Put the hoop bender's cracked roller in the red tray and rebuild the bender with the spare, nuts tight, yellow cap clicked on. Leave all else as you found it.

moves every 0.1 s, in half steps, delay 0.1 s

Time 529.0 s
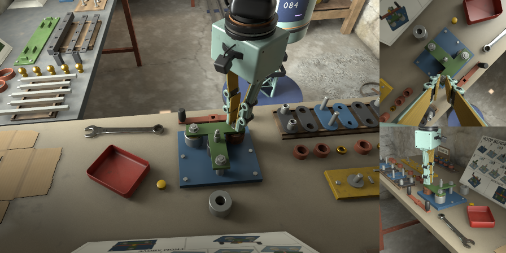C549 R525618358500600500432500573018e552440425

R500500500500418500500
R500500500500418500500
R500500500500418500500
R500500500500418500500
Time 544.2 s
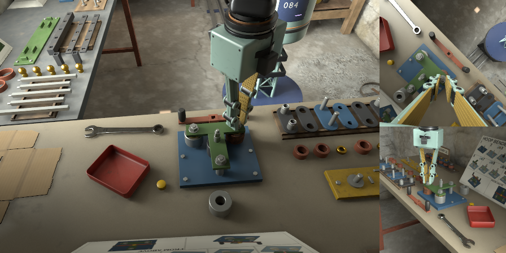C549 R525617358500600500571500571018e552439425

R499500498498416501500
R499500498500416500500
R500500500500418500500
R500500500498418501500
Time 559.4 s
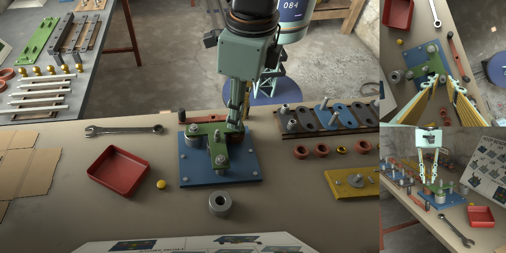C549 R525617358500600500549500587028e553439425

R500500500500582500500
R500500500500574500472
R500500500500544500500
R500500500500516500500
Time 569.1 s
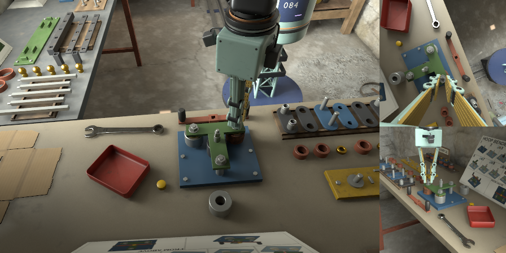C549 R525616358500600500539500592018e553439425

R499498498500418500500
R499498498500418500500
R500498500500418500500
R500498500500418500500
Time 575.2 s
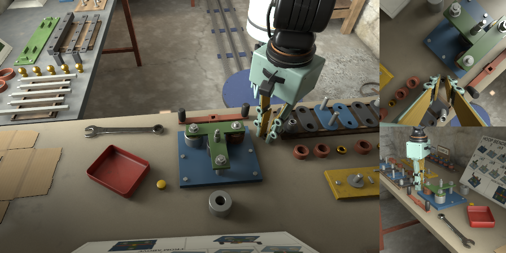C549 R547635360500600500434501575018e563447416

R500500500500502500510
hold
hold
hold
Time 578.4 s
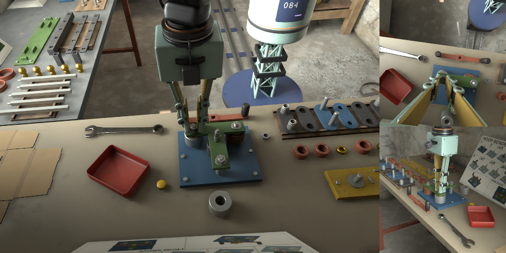C549 R498618356500600500600500506018e536447426

hold
hold
R500500500498466501500
R500500500498432501500
R500500500500418500500
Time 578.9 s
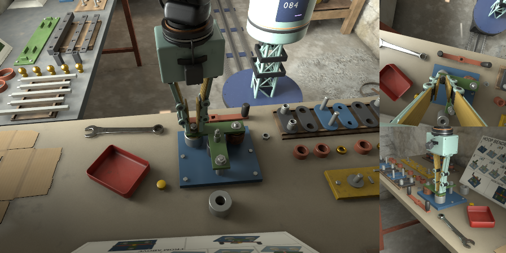C549 R498618356500600499595500531018e536447427

R497500499500420500500
R497500499500420500500
R499500498501420502500
R499500498501420502500
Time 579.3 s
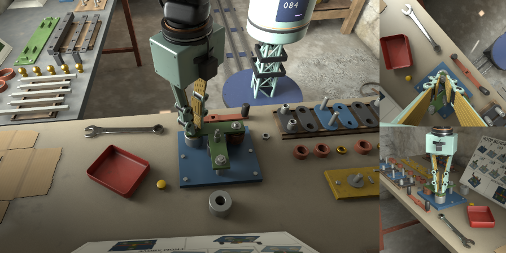C549 R498618356500600500567500575018e536447427

R499500498500420500500
R497500499500420500500
R497500499500420500500
R499500498500420500500
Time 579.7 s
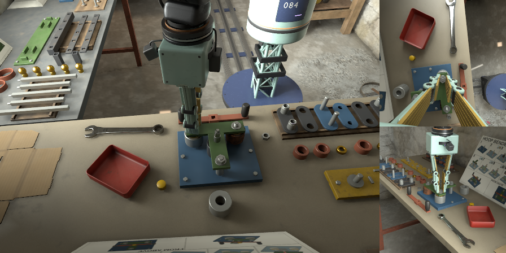C549 R498618356500600500505500600018e536447427

R499500498500420500500
R499500498500420500500
R497500499498418501500
R499500498498420501500
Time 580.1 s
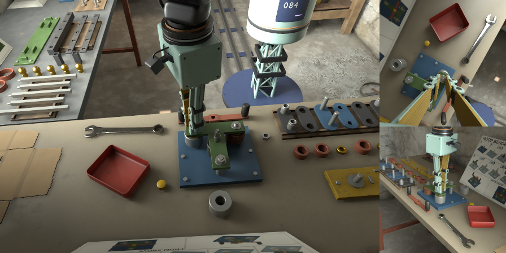C549 R498618356500600500454500589018e536447427

R499500498500420500500
R499500498500420500500
R499500498500420500500
R499500498500420500500
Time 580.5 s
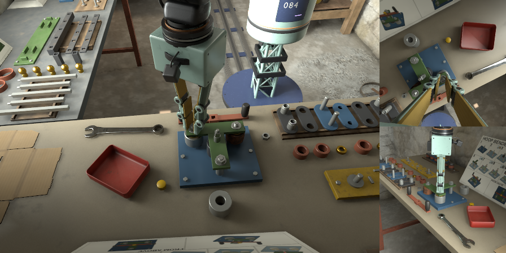C549 R498618356500600500412500547018e536447427

R499500498498420501500
R499500498498420501500
R499500498500420500500
R499500498500420500500
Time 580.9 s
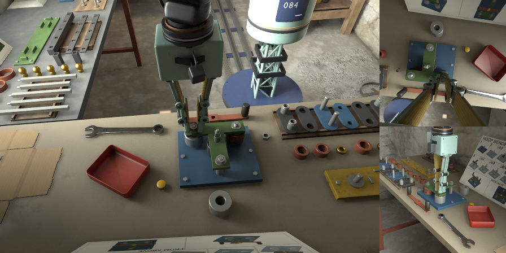C549 R498618356500600500402500481018e537447427

R499500498500420500500
R499500498500420500500
R499500498500420500500
R499500498500420500500
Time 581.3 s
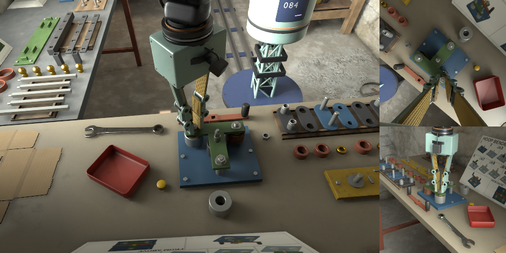C549 R498618356500600500425500434018e537447427

R499500498500420500500
R499500498500420500500
R499500498500420500500
R499500498500420500500
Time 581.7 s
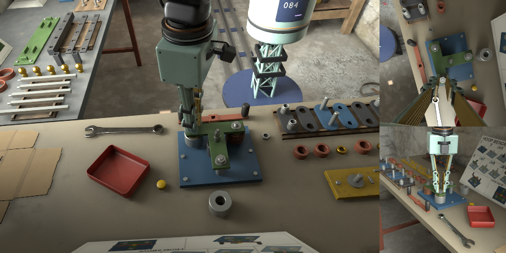C549 R498618356500600500476500403018e537447426

R500500500500420500500
R500500500500420500500
R500500500500420500500
R500500500500420500500
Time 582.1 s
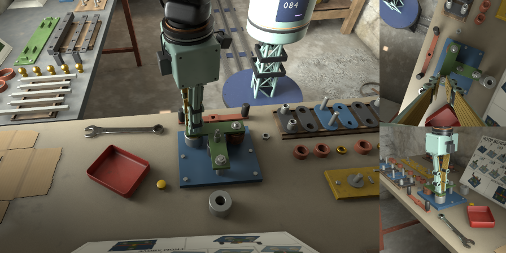C549 R498618356500600500542500409018e537447427

R500500500499420498510
R500500500499440498500
R500500500500470500500
hold
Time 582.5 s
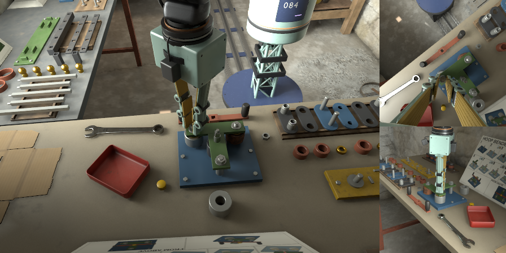C549 R498618356500600500576500435028e536447427

R500500500500498500500
hold
hold
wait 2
R500500500500536500500
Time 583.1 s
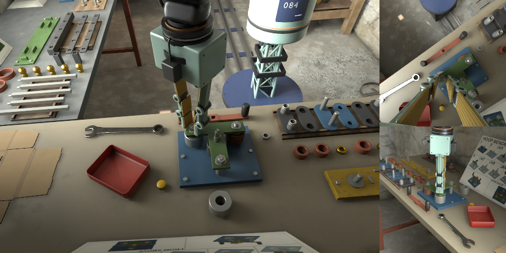C549 R498618356500600500577500436028e537447427

R500500500500570500500
R500500500500582500500
R500500500500582500500
R500500500500582500500
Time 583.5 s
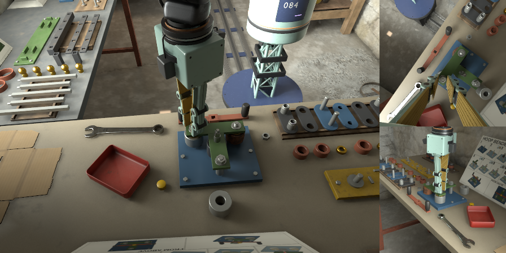C549 R498618356500600500539500408028e536447427

R500500500500582500500
R500500500500582500500
R500500500500582500500
R500500500500582500500
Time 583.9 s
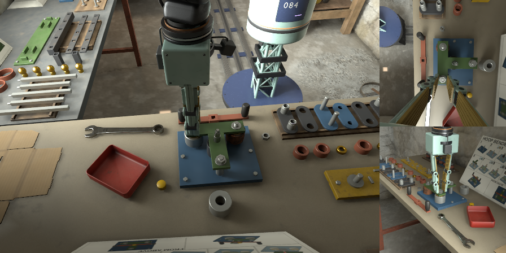C549 R498618356500600500486500401028e536447427

R500500500500582500500
R500500500500582500500
R500498500500580500500
R500498500500580500500
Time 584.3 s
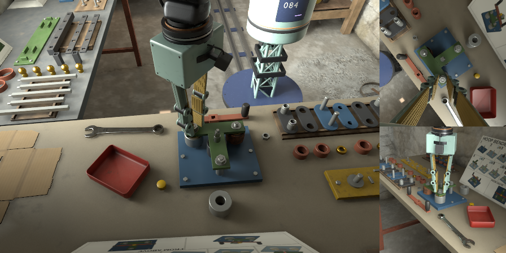C549 R498618356500600500431500428028e536447427

R500500500500582500500
R500502500500582500500
R500500500502582499500
R500500500500582500500
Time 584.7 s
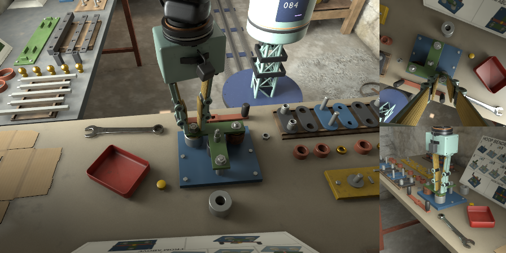C549 R498618356500600500402500481028e537446427

R500500500500582500500
R500500500500582500500
R499500498500582500500
R500500500500582500500
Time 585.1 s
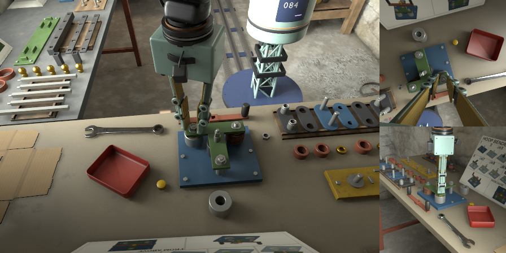C549 R498617356500600500409500541028e537447427

R500500500500582500500
R500500500500582500500
R500500500500582500500
R500500500500582500500
